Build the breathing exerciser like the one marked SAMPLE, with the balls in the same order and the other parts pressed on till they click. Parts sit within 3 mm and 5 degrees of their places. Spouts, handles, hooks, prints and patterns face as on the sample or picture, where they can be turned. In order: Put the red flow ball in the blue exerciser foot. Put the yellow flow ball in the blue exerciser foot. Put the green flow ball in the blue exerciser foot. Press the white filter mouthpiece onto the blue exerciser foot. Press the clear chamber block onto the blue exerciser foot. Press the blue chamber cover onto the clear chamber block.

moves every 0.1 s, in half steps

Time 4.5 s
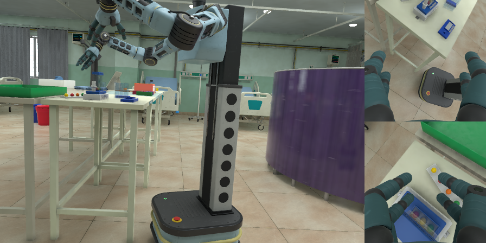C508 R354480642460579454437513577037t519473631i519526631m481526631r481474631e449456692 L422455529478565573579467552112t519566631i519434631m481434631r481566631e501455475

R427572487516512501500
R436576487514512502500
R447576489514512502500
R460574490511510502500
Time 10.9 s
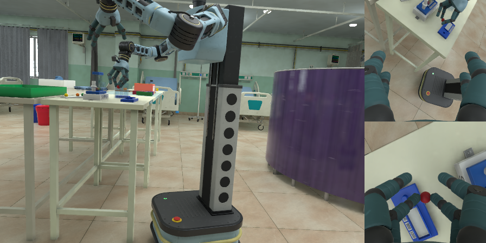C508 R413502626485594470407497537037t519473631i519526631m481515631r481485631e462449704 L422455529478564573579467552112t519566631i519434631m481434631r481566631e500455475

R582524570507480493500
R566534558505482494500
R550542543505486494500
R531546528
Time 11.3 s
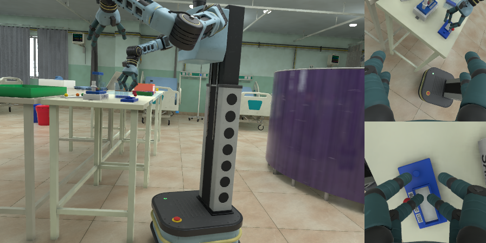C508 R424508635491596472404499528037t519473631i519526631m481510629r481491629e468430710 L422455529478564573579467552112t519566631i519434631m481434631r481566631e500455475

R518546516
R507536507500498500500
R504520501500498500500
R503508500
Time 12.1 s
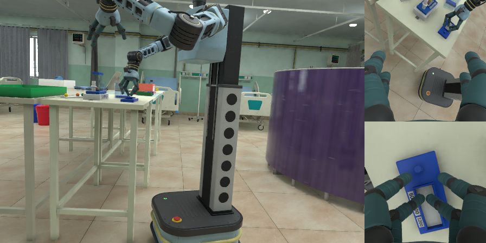C508 R425514636492596472403500526037t519473631i519526631m481508629r481492629e468431710 L422455529478565573579467552112t519566631i519434631m481434631r481566631e500455475

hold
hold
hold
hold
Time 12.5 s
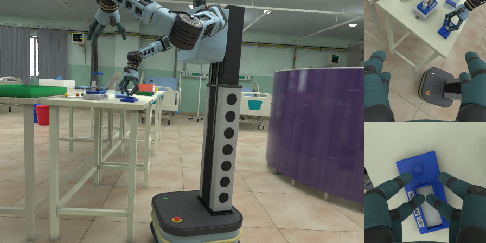C508 R425514636492596472403500526037t519473631i519526631m481508629r481492629e468432710 L422455529478565573579467552112t519566631i519434631m481434631r481566631e500455475

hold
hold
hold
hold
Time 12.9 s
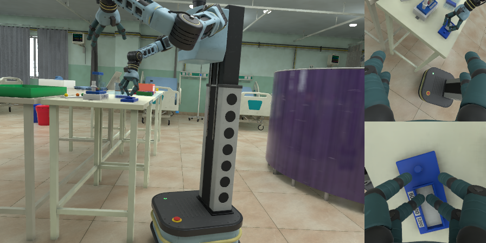C508 R425514636492596472403500526037t519473631i519526631m481508629r481492629e468432710 L422455529478565573579467552112t519566631i519434631m481434631r481566631e500455475

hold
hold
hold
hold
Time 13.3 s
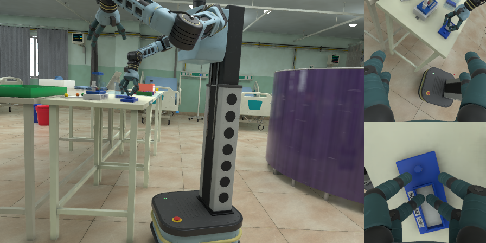C508 R425514636492596472403500526037t519473631i519526631m481508629r481492629e468432710 L422455529478565573579467552112t519566631i519434631m481434631r481566631e500455475

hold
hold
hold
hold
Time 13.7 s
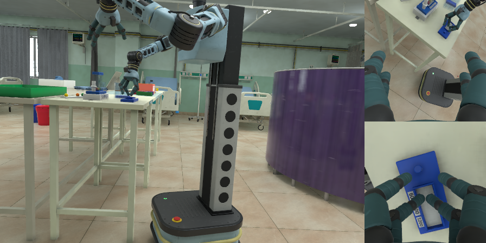C508 R425514636492596472403500526037t519473631i519526631m481508629r481492629e468432710 L422455529478565573579467552112t519566631i519434631m481434631r481566631e500455475

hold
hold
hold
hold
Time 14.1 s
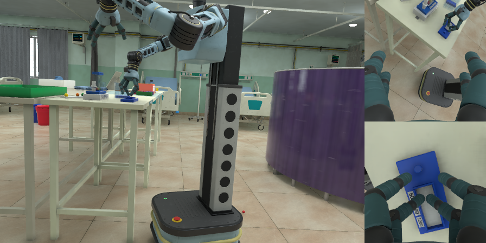C508 R425514636492596472403500526037t519473631i519526631m481508629r481492629e468432710 L422455529478565573579467552112t519566631i519434631m481434631r481566631e500455475

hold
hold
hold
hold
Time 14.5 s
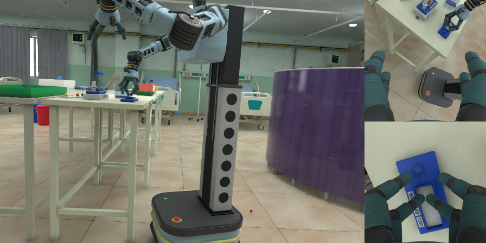C508 R425514636492596472403500526037t519473631i519526631m481508629r481492629e468432710 L422455529478565573579467552112t519566631i519434631m481434631r481566631e500455475

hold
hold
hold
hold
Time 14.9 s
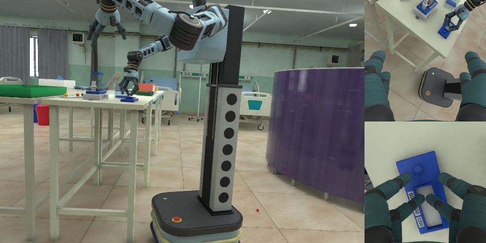C508 R425514636492596472403500526037t519473631i519526631m481508629r481492629e468432710 L422455529478565573579467552112t519566631i519434631m481434631r481566631e500455475

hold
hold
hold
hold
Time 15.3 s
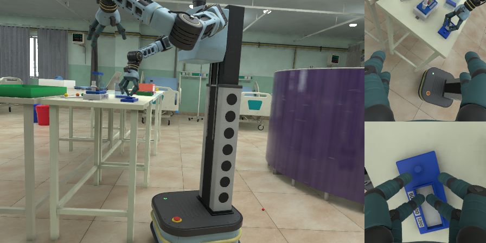C508 R425514636492596472403500526037t519473631i519526631m481508629r481492629e468432710 L422455529478565573579467552112t519566631i519434631m481434631r481566631e500455475

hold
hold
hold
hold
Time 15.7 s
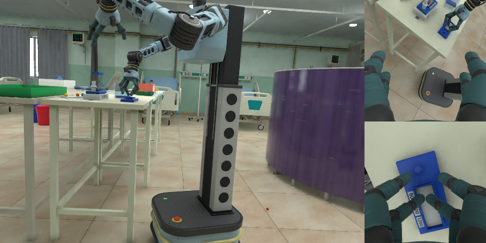C508 R425514636492596472403500526037t519473631i519526631m481508629r481492629e468432710 L422455529478565573579467552112t519566631i519434631m481434631r481566631e500455475

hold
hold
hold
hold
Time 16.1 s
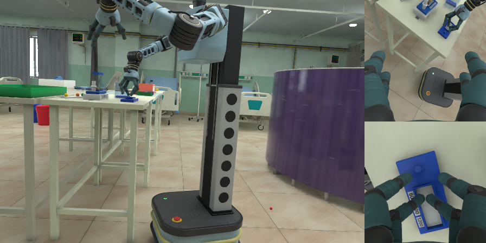C508 R425514636492596472403500526037t519473631i519526631m481508629r481492629e468432710 L422455529478565573579467552112t519566631i519434631m481434631r481566631e500455475

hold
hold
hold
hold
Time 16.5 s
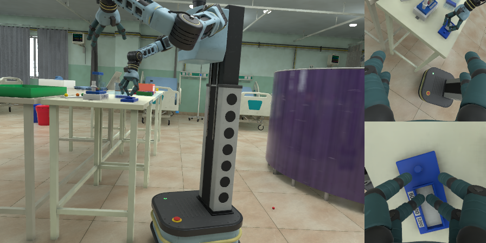C508 R425514636492596472403500526037t519473631i519526631m481508629r481492629e468432710 L422455529478565573579467552112t519566631i519434631m481434631r481566631e500455475

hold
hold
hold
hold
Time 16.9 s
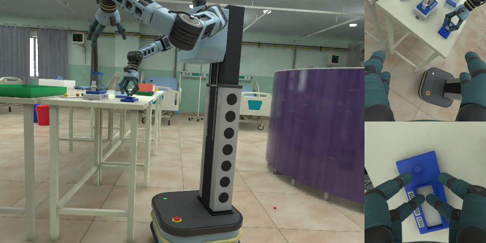C508 R425514636492596472403500526037t519473631i519526631m481508629r481492629e468432710 L422455529478565573579467552112t519566631i519434631m481434631r481566631e500455475

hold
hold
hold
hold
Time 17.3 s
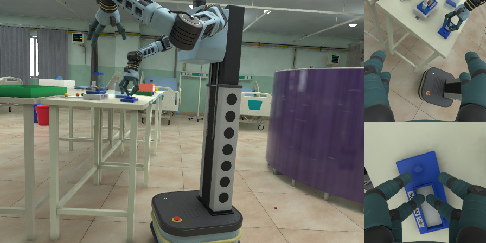C508 R425514636492596472403500526037t519473631i519526631m481508629r481492629e468432710 L422455529478565573579467552112t519566631i519434631m481434631r481566631e500455475

hold
hold
R503486500t500497500i500503501m500521503r500479503
R500472500500502500500t500495500i500505501m500523503r500477503
R497462497499510501500i500505500m500520502r500480502
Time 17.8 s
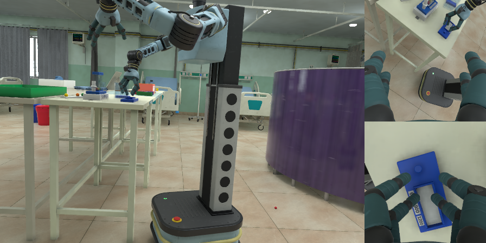C508 R425512636492596472404500526041t519471631i519528631m481522631r481479631e469430710 L422455529478565573579467552112t519566631i519434631m481434631r481566631e500455475

R493458496499522501500
R487456493499534501500
R480454492499542501500
R478454491497544503500
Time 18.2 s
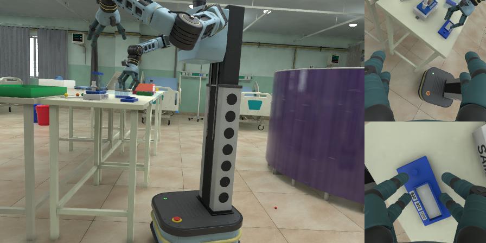C508 R422505635487595473410499543047t519468631i519532631m481531631r481469631e469427710 L422455529478565573579467552112t519566631i519434631m481434631r481566631e500455475

R477454490497546503500
R477454490497546503500
R475454488496546502500
R473454488499546501500
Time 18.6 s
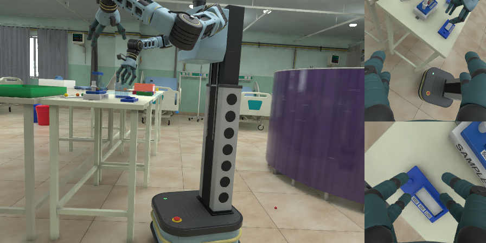C508 R418497634479595477425499566047t519468631i519532631m481531631r481469631e469428710 L422455529478565573579467552112t519566631i519434631m481434631r481566631e500455475

R474454487499544501500
R475458488499542501500
R477460490497540503500
R478464491497536503500
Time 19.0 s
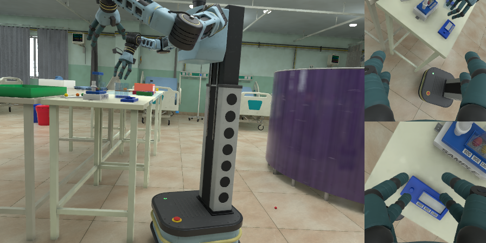C508 R413489632473594482444500583047t519468631i519532631m481531631r481469631e465437708 L422455529478565573579467552112t519566631i519434631m481434631r481566631e500455475

R481470491499532501500
R486476492499526501500
R490480493499520501500
R493484496500514503500
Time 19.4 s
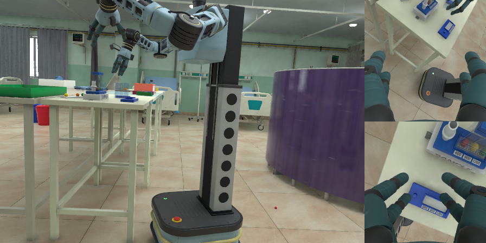C508 R409485630469594486459500591047t519468631i519532631m481531631r481469631e462444705 L422455529478565573579467552112t519566631i519434631m481434631r481566631e500455475

R496490499501510501500
R499494499500506500500
hold
hold
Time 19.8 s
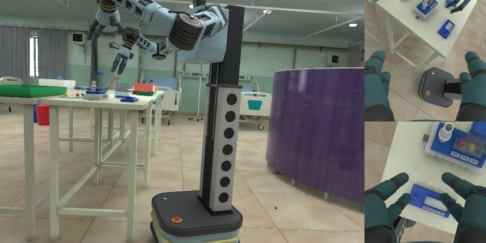C508 R409483630468594487463500593047t519468631i519532631m481531631r481469631e460446704 L422455529478565573579467552112t519566631i519434631m481434631r481566631e500455475

hold
B499499497
B498498491
B496496485
B494494479
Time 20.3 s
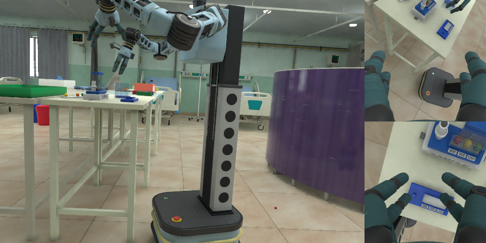C508 R410483633468594488465500594047t519468631i519532631m481531631r481469631e463446707 L421455532480564574580467550112t519566631i519434631m481434631r481566631e498455477

B492492472
B491491466
B490489460
B488488455
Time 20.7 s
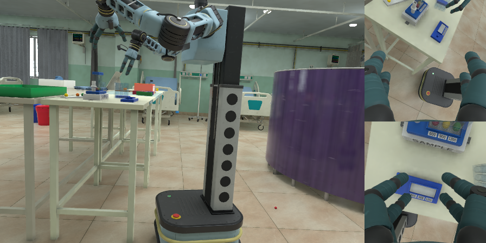C508 R417483650467594491475500597047t519468631i519532631m481531631r481469631e477446717 L418455548487564575585467542112t519566631i519434631m481434631r481566631e490455485

B486486449
B485485444
B484484440
B482483436
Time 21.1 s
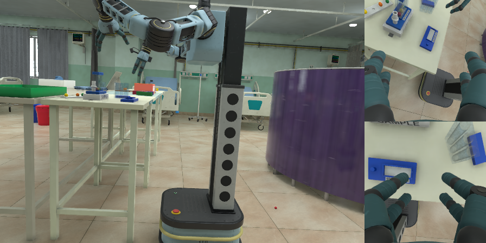C508 R432483675466594497491500600047t519468631i519532631m481531631r481469631e502446731 L417455574500565576590467528112t519566631i519434631m481434631r481566631e477455500

B481482431
B480481427
B479481424
B478480421
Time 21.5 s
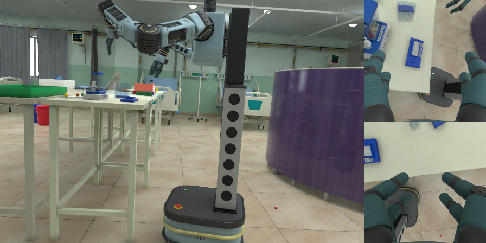C508 R457484703466594504512500599047t519468631i519532631m481531631r481469631e538446744 L421455608516565575594467508112t519566631i519434631m481434631r481566631e464455523

B477479419
B476478417
B476478415
B476478414
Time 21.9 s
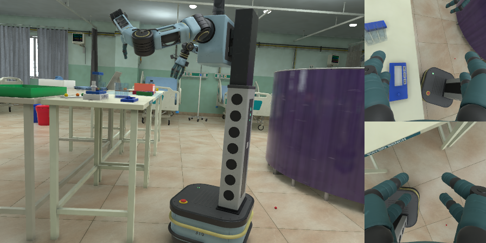C508 R494484728468594512536500593047t519468631i519532631m481531631r481469631e582446748 L435455645534565568593467485112t519566631i519434631m481434631r481566631e456455552

B476478414
B476478413
B476478413
B476478414
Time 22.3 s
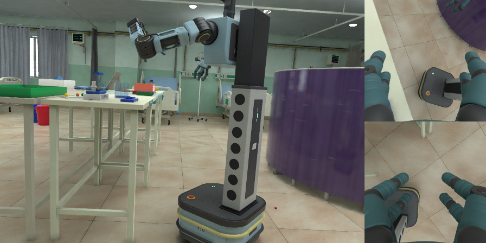C508 R537484744472594520559500581047t519468631i519532631m481531631r481469631e627446740 L459455679550565557586467461112t519566631i519434631m481434631r481566631e455455584

B477478416
B477479418
B478479420
B478480423
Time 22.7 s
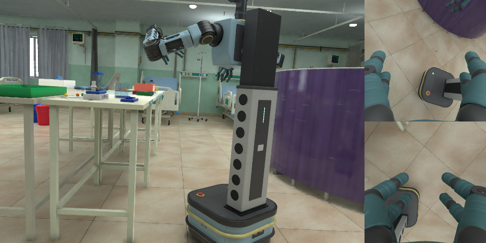C508 R581484749478594526577500564047t519468631i519532631m481531631r481469631e667446723 L489455705563565543574467441112t519566631i519434631m481434631r481566631e462455613

B479480426
B480481429
B482483433
B483484437
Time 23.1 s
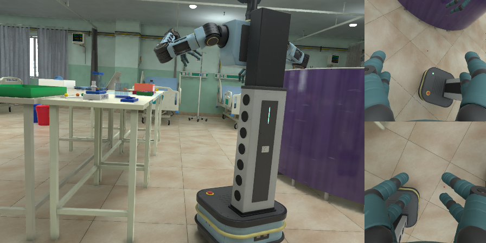C508 R619484744484594530589500546047t519468631i519532631m481531631r481469631e697446700 L520455720571565529560467427112t519566631i519434631m481434631r481566631e474455637

B484485442
B485486446
B487487452
B489488457
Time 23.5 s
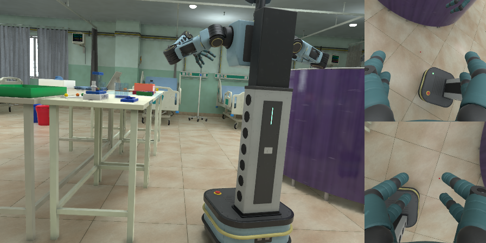C508 R646484735489594532595500531047t519468631i519532631m481531631r481469631e717446679 L545455727574565517547467418112t519566631i519434631m481434631r481566631e486455653

B490490463
B492492469
B494493475
B495495481
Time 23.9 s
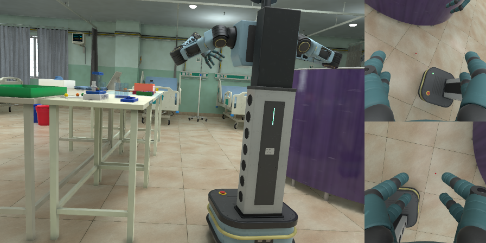C508 R661483727492594533598500522047t519468631i519532631m481531631r481469631e726446665 L560455730576565510539467414112t519566631i519434631m481434631r481566631e494455661

B496497488
B498499495
hold
hold
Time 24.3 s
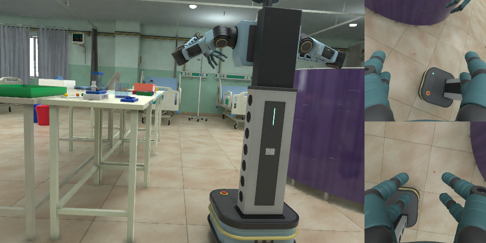C508 R665483725493594534598500520047t519468631i519532631m481531631r481469631e728446661 L563455730576565508537467413112t519566631i519434631m481434631r481566631e496455663

hold
hold
hold
hold
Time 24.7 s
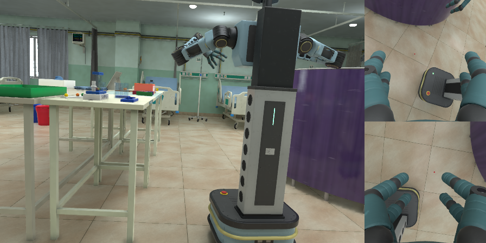C508 R665483725493594534598500520047t519468631i519532631m481531631r481469631e728446661 L563455730576565508537467413112t519566631i519434631m481434631r481566631e496455663

R500504497 L500504497
R500510497e499514501 L499510499e501512501
R500518497e499522501 L500518497e501520501
R501526499e497532503 L500526497e502530504
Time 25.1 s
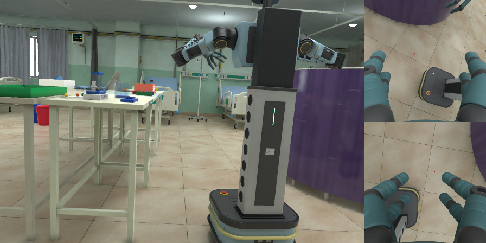C508 R665486725493594534598500520047t519468631i519532631m481531631r481469631e728448661 L563457730576565508537467413112t519566631i519434631m481434631r481566631e496457662

R500534500e497538503 L500534497e500536503
R501542499e499546501 L500542497e500544503
R500548497e499554501 L499548499e501550501
R500554497e499556501 L499556499e501554501
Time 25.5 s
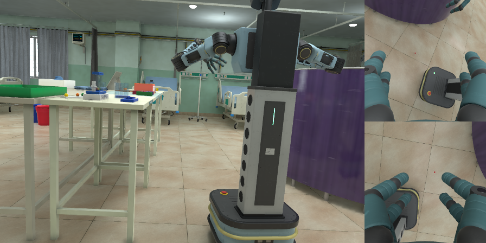C508 R665493725493594534598500520047t519468631i519532631m481531631r481469631e728455661 L563465730576565508537467413112t519566631i519434631m481434631r481566631e496464662

R500562497e500558500 L501562499e501558499
R500564497e500558500 L501564499e501558499
R500560497e500558500 L500560497e501556499
R499554499e499556501 L500554497e500554500
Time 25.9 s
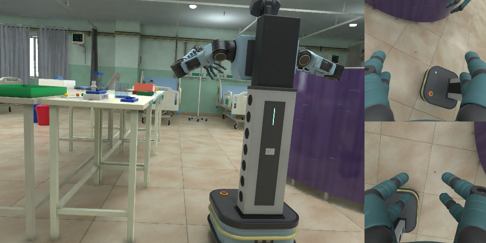C508 R665504725493594533598500520047t519468631i519532631m481531631r481469631e728465661 L563476730576565508537467413112t519566631i519434631m481434631r481566631e496474662

R499550499e499554501 L500550497e501552501
R500550500e499552501 L500550497e501550501
R501548499e499550501 L499548499e501548501
R500546497e499550501 L499546499e501548501
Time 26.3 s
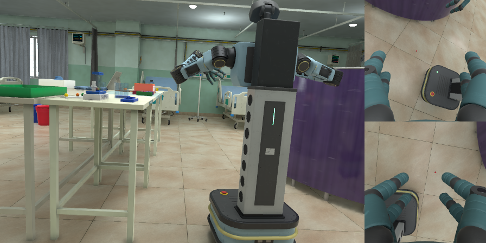C508 R665513725493594533598500520047t519468631i519532631m481531631r481469631e728473661 L563484730576565508537467413112t519566631i519434631m481434631r481566631e496483662

R500546497e499550501 L499544499e500548503
R500548497e499552501 L501548499e501550501
R501550499e499552501 L501550499e501550501
R501548499e499552501 L501550499e501550501
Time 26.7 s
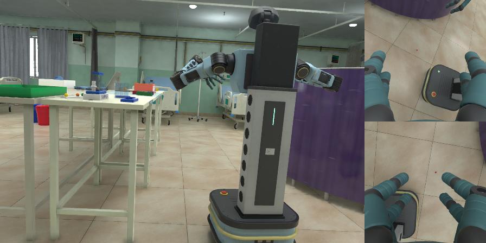C508 R665522725493594533598500520047t519468631i519532631m481531631r481469631e728482661 L563493730576565508537467413112t519566631i519434631m481434631r481566631e496491662

R500548497e499552501 L500548497e501550501
R500548497e499552501 L500548497e501550501
R499548499e499552501 L500548497e501550501
R500546500e499550501 L500544497e500548503
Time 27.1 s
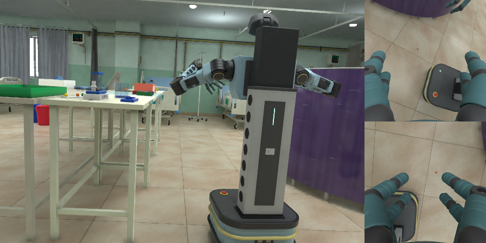C508 R665530725493594534598500520047t519468631i519532631m481531631r481469631e728491661 L563502730576565508537467413112t519566631i519434631m481434631r481566631e496500662

R500548500e499552501 L499548499e501550501
R500546497e499550501 L499546499e500548503
R500550497e499552501 L500550497e501550501
R500546497e499550501 L500546497e500548503
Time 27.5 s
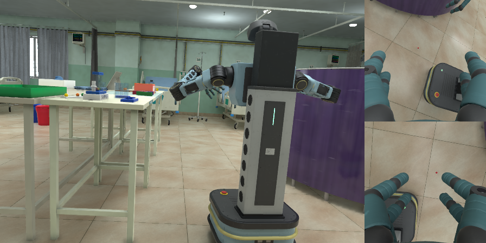C508 R665539725493594533598500520047t519468631i519532631m481531631r481469631e728499661 L563510730576565508537467413112t519566631i519434631m481434631r481566631e496508662

R501550499e499552501 L500550497e501550501
R501548499e499552501 L500550500e501550501
R500550497e499552501 L500550500e501550501
R499548499e499552501 L501548499e501550501
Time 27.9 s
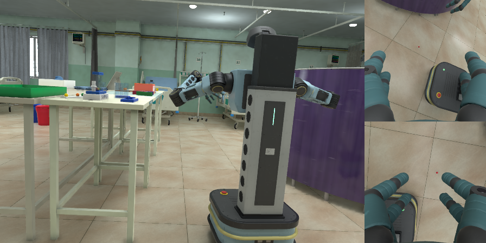C508 R665547725493594533598500520047t519468631i519532631m481531631r481469631e728508661 L563519730576565508537467413112t519566631i519434631m481434631r481566631e496517662

R499546499e499550501 L500546497e501548501
R500544500e499548501 L500544497e501546501
R501544499e500546500 L500544497e500546500
R500544497e499548501 L500544497e500546503
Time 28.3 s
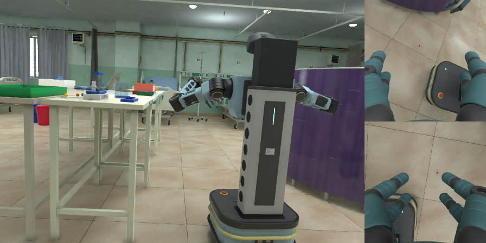C508 R665555725493594534598500520047t519468631i519532631m481531631r481469631e728516661 L563527730576565508537467413112t519566631i519434631m481434631r481566631e496525662

R500546497e499550501 L499546499e500548503
R500550497e499552501 L500550500e501550501
R501548499e499552501 L500548500e501550501
R500548500e499552501 L501548499e501550501
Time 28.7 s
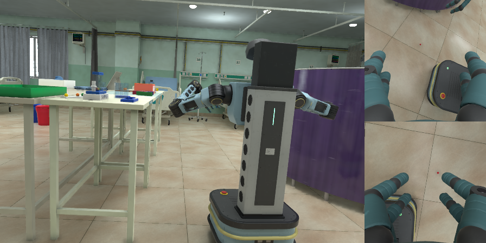C508 R665564725493594533598500520047t519468631i519532631m481531631r481469631e728524661 L563535730576565508537467413112t519566631i519434631m481434631r481566631e496533662

R500548500e499550501 L500548497e500550500
R499548499e499550501 L500548497e500550500
R500548497e500550500 L499548499e500550500
R500548497e500552500 L499548499e500550503
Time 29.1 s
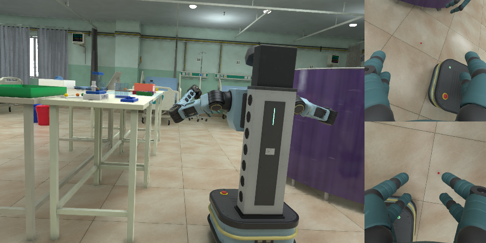C508 R664572725493594534598500520047t519468631i519532631m481531631r481469631e728533661 L563544730576565508537467413112t519566631i519434631m481434631r481566631e496542662

R501548499e499554501 L500548500e500552503
R500546500e499556501 L501546499e502552504
R500540500e499554504 L501542499e502548504
R500534497e497546503 L500534497e502542504
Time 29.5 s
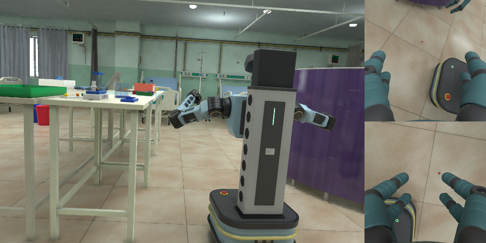C508 R665580725493594534598500520047t519468631i519532631m481531631r481469631e728542661 L563552730576565508537467413112t519566631i519434631m481434631r481566631e496551662

R500526497e499534501 L500526497e500530503
R501518499e499522501 L499518499e501520501
R500510500
hold
